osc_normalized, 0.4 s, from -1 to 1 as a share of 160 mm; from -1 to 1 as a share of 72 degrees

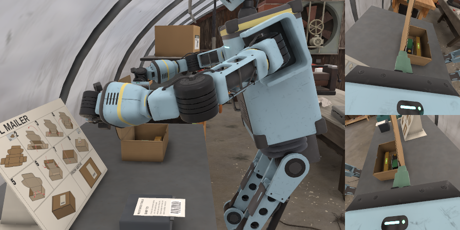R 544 -204 182, -1 89 -45, 100 1 0, 0. L 540 200 181, 0 -89 -45, -100 0 1, 0. Base. Camera 256 1182 446, 8 -97 -24, -100 -8 0

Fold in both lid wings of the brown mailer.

[-0.097, 0.035, -0.001, 0.000, 0.000, 0.000, 1.00, -0.096, -0.036, 0.001, 0.000, 0.000, 0.000, 1.00, 0.000, 0.000, 0.000]
